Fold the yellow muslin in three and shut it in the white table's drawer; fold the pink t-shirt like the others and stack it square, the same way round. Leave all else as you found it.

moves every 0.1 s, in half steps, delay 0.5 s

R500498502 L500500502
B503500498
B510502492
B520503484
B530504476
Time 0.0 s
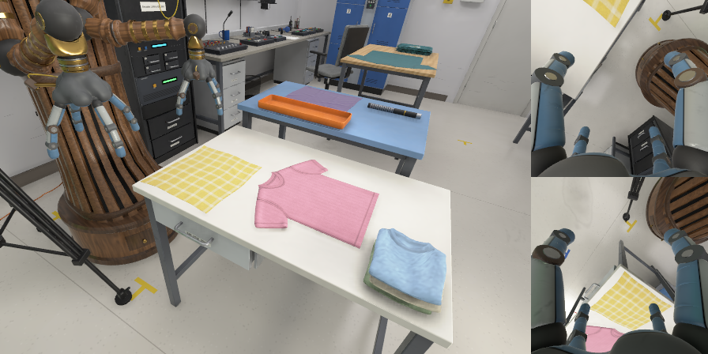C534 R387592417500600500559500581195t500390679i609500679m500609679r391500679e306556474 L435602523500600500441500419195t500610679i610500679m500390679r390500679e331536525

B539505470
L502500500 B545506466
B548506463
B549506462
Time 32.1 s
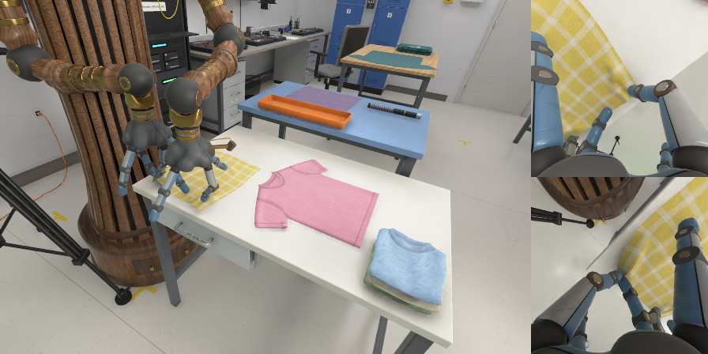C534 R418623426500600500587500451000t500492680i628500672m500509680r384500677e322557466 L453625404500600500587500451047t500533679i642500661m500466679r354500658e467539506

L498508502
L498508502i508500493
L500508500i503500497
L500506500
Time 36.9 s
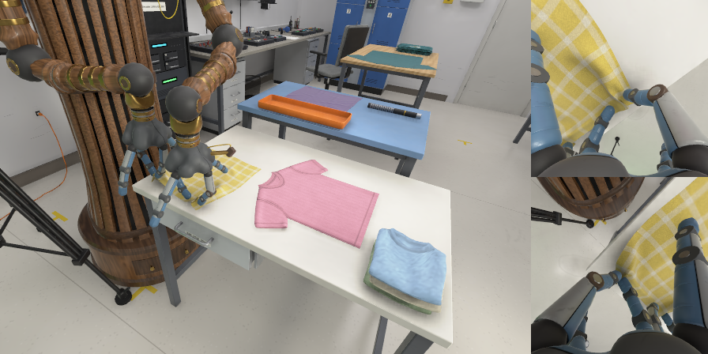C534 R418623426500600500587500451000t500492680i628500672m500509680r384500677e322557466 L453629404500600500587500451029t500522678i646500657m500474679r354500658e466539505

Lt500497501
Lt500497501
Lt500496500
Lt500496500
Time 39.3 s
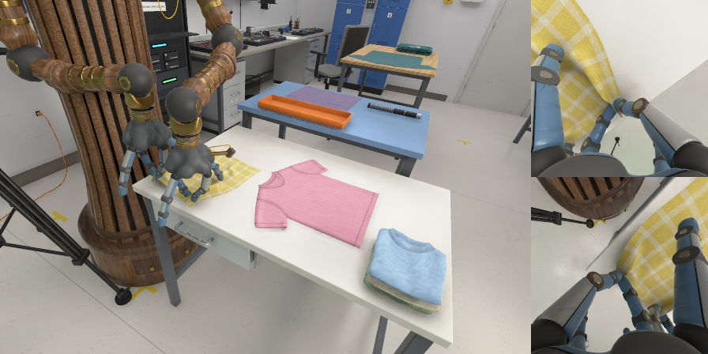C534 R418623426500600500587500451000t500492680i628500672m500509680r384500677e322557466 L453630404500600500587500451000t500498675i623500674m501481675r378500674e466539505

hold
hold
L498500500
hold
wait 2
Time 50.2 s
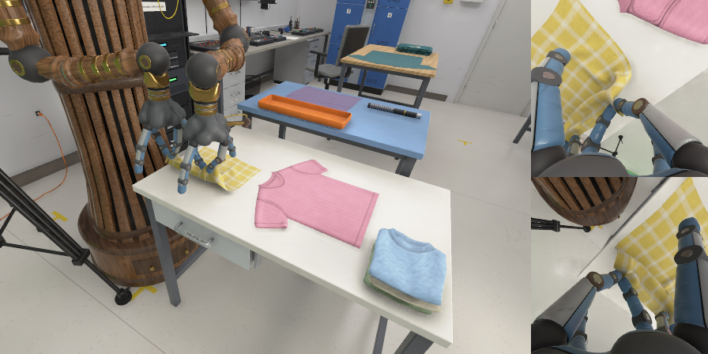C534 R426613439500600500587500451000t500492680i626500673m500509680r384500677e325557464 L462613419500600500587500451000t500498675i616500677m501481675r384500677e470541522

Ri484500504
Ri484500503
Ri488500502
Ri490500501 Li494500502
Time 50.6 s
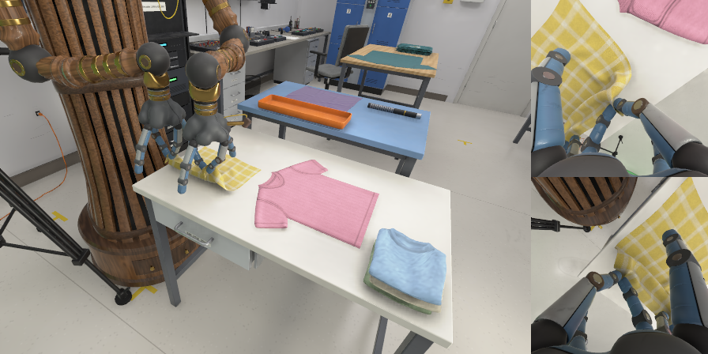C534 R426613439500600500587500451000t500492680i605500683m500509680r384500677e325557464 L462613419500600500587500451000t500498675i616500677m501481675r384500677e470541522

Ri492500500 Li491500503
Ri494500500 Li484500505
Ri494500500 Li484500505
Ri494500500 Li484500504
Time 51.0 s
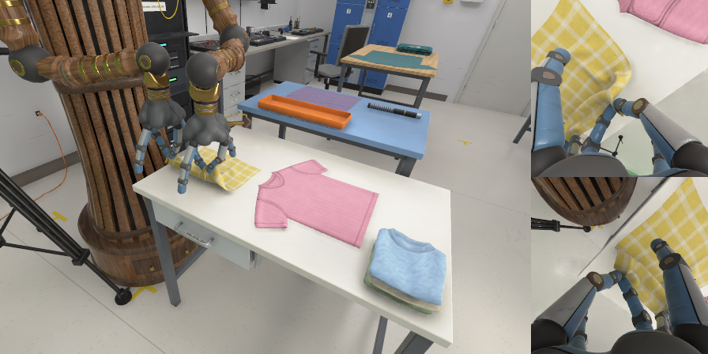C534 R426613439500600500587500451000t500492680i585500689m500509680r384500677e325557464 L462613419500600500587500451000t500498675i616500677m501481675r384500677e470541522

Li484500503
Ri496500499 Li484500503
Ri496500499 Li484500502
Ri496500499 Li484500501
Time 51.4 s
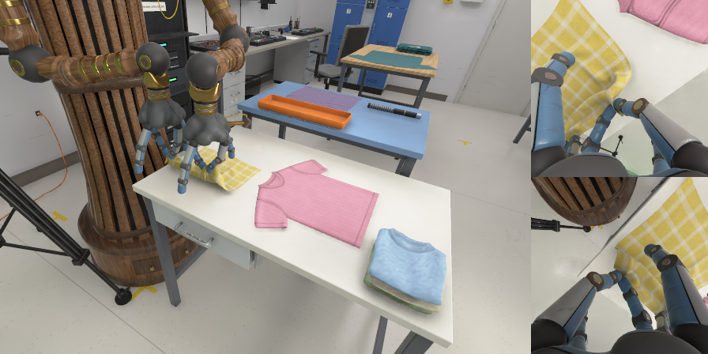C534 R426613439500600500587500451000t500492680i574500689m500509680r384500677e325557464 L462613419500600500587500451000t500498675i606500680m501481675r384500677e470541522

Ri495500499 Li484500501
Ri495500499 Li484500500
Ri495500499 Li484500499
Ri495500499 Li486500499
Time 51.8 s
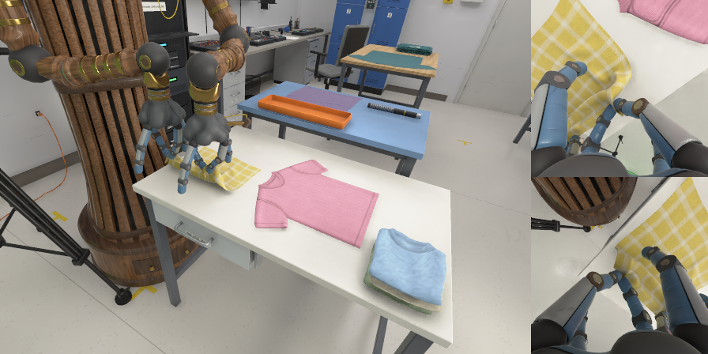C534 R426613439500600500587500451000t500492680i568500689m500509680r384500677e325557464 L462613419500600500587500451000t500498675i586500684m501481675r384500677e470541522

Ri496500498 Li489500498
Ri496500498 Li492500498
Rt500530479i496500498 Li495500498
Ri495500498 Li495500498
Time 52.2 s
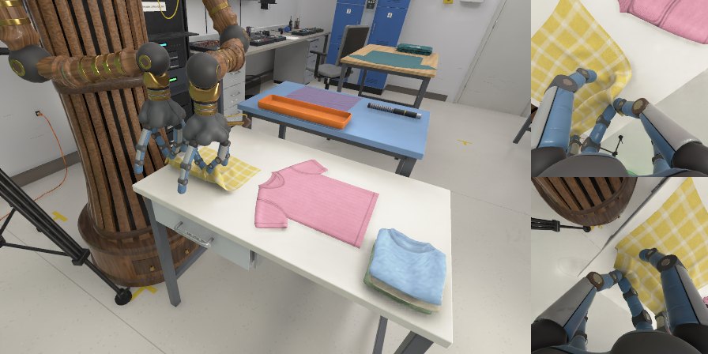C534 R426613439500600500587500451000t500492680i562500688m500509680r384500677e325557464 L462613419500600500587500451000t500498675i566500686m501481675r384500677e470541522

Ri495500498 Li496500498
Ri495500498 Li496500498
Ri495500498 Li496500497
Ri495500498
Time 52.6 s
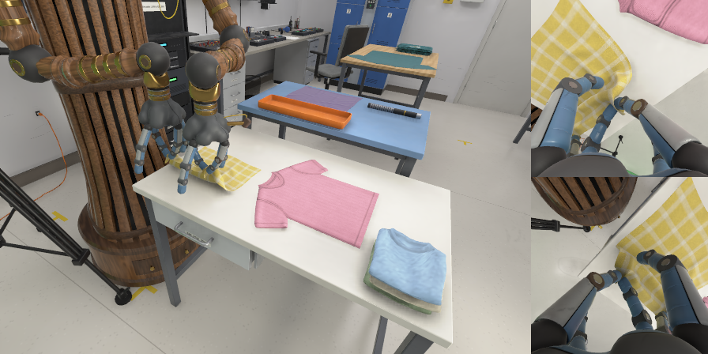C534 R426613439500600500587500451000t500491681i556500686m500509680r384500677e325557464 L462613419500600500587500451000t500499676i551500684m501481675r384500677e470541522

Ri496500498
Ri496500497
Ri497500498
hold
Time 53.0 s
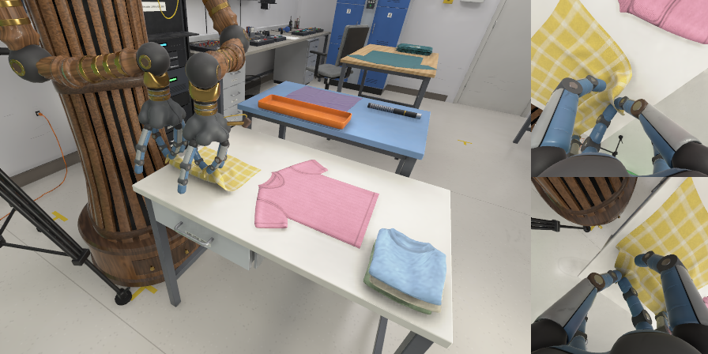C534 R426613439500600500587500451000t500492681i550500683m500509680r384500677e325557464 L462613419500600500587500451000t500499676i546500681m501481675r384500677e470541522

hold
hold
hold
hold
hold
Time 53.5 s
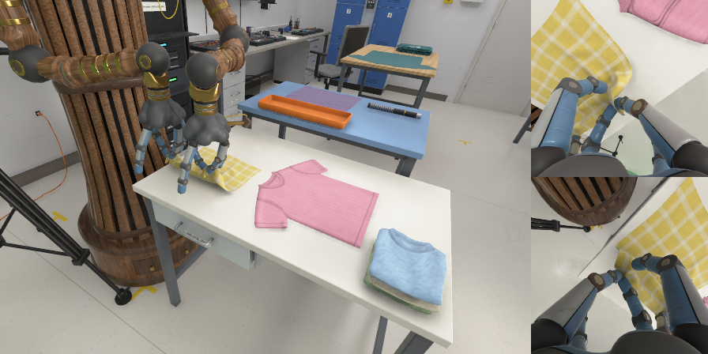C534 R426613439500600500587500451000t500492681i543500679m500509680r384500677e325557464 L462613419500600500587500451000t500499676i543500679m501481675r384500677e470541522

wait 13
Ri494500501
hold
Ri494500501
Ri493500501
Ri493500501
Ri493500501
Ri493500500
Ri493500500
Ri493500500
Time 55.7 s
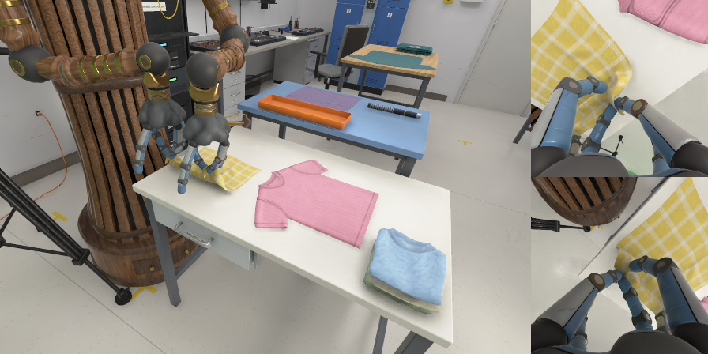C534 R426613439500600500587500451000t500492681i537500681m500509680r384500677e325557464 L462613419500600500587500451000t500499676i543500679m501481675r384500677e470541522

Ri492500499
Ri490500497
Ri490500497
hold
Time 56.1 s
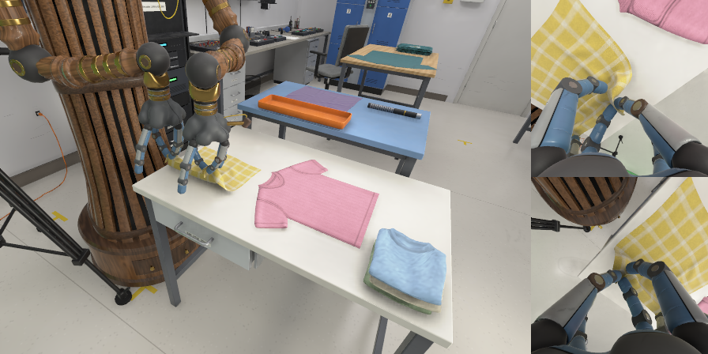C534 R426613439500600500587500451000t500492681i529500682m500509680r384500677e325557464 L462613419500600500587500451000t500499676i543500679m501481675r384500677e470541522

Ri495500498
R497500505498500502500 L502498500496500501500
R499500506495500505500 L502498502492500503500
R499500508491500505500 L503500506491500505500
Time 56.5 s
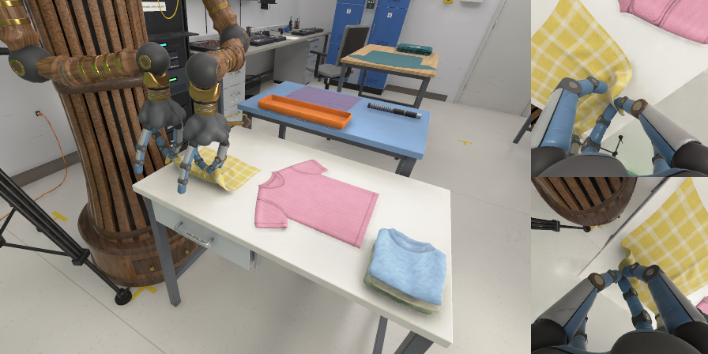C534 R426613439500600500587500451000t500492681i521500681m500509680r384500677e325557464 L462613419500600500587500451000t500499676i543500679m501481675r384500677e470541522

R501500510487500508500 L503500508487500508500
R502500512483500510500 L503498508483498508500
R504500514481500511500 L505498509481498509500
R504500514482500513500 L505500509479500511500
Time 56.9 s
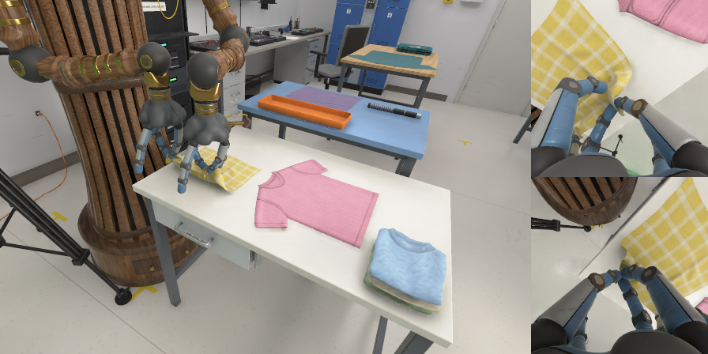C534 R426613439499600498587500451000t500492681i517500680m500509680r384500677e326557464 L462613419499600499587500451000t500499676i543500679m501481675r384500677e470541523

R504500514482500513500 L505500509479500511500
R506502513480500513500 L506502511479500511500
R506502513480500513500 L503500510479500511500
R504500514479500511500 L503500510480500513500
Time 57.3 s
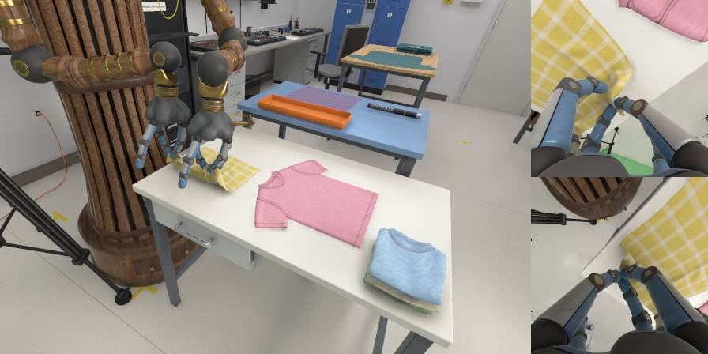C534 R427613441493599487587499451000t500492681i517500680m500509680r384500677e328557462 L463613420493599488587500451000t500499676i543500679m501481675r384500677e467544531

R504500514481500511500 L506502511480500513500
R504502514482500513500 L506502511479498511500
R506502513483500510500e538492499 L505500509481498511500
R505500509489500506500e524496517 L503500508487500508500
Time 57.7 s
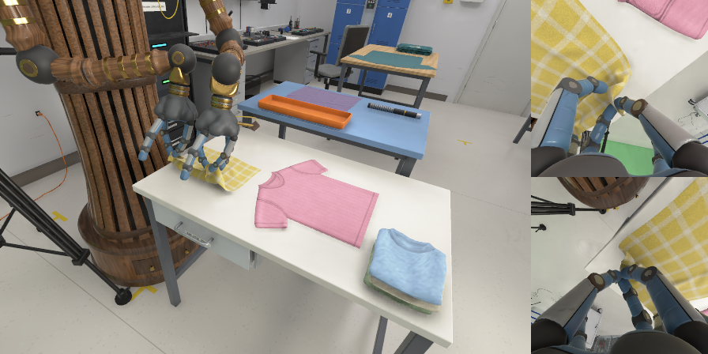C534 R429614443484595472587500451000t500492681i517500680m500509680r384500677e335556459 L464614422485595473587500451000t500499676i543500679m501482675r384500677e463546543

R501500508493500505500e513498522 L501500506493500505500
R497502505495500505500e509498523 L501500504492500503500
R499502504494500503500e507498521 L503502504492500503500
R499502504494500503500e509498521 L501502504494500503500
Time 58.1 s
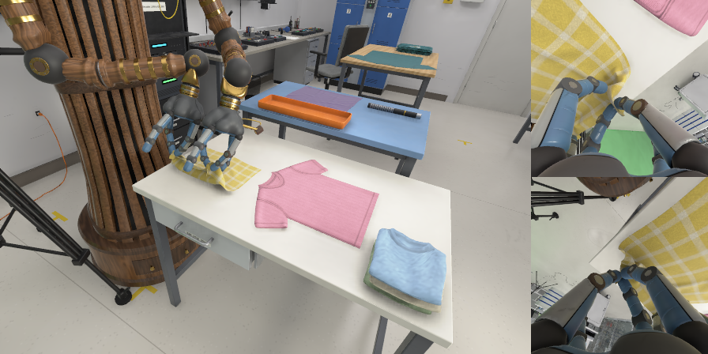C534 R430614446476588458587500451000t500492681i517500680m500509680r384500677e343554456 L465614424477588459587500451000t500499676i543500679m501482675r384500677e460546554

R499502504494500503500e509498521 L501500504495500505500
R501504508491498505500e515496524 L503502504491500505500e504494516
R503506510487498508500e524492529 L503506506487500508500e515486522
R504508512485500508500e528490530 L503506510485500508500e524482527
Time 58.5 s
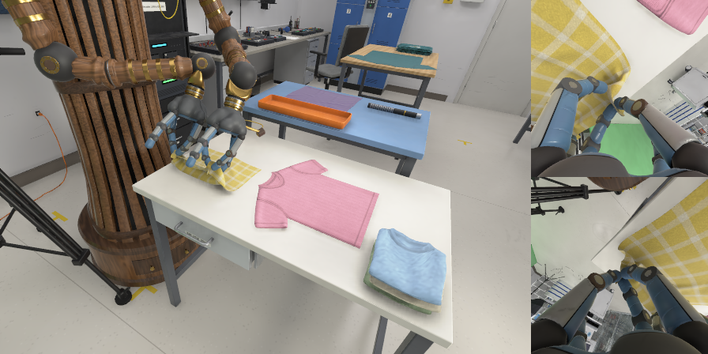C534 R430614447473584453587500451000t500492681i517500680m500509680r384500677e347554460 L465614425474584453587500451000t500499676i543500679m501482675r384500677e459545559

R504512514483500508500e532488530 L506508511481500511500e528478530
R504514514481500511500e538484529 L506512511479500511500e528476528
R504516516481500511500e544482526 L506514513479500511500e525478523
R506516515483500510500e546480524 L506512511481500511500e519484518
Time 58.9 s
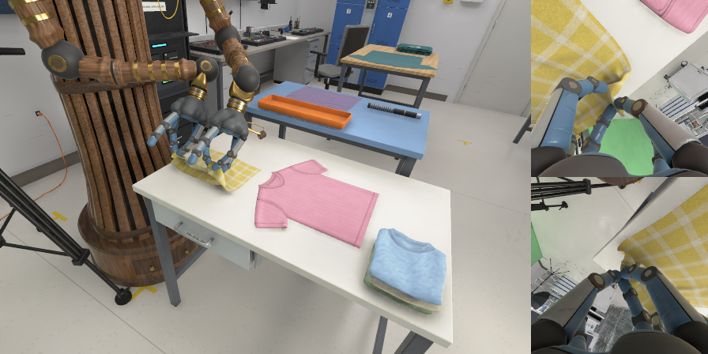C534 R431615448470580447587500451000t500492681i517500680m500509680r384500677e349553465 L466615425470580448587500451000t500499676i543500679m501482675r384500677e459545561

R506514511485500508500 L506512511483498510500e501496510
R503512508487500506500 L505510507485498508500
R499508506491500505500 L503506506489500506500
R499504504 L500502502494500503500
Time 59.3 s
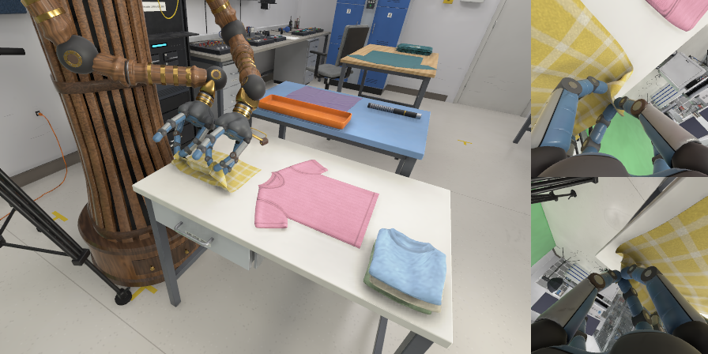C534 R432618451464569437587500451000t500492681i517500680m500509680r384500677e356550472 L466617428464570438587500450000t500499676i543500679m501482675r384500677e465540568

R498502502500500500500
hold
hold
hold
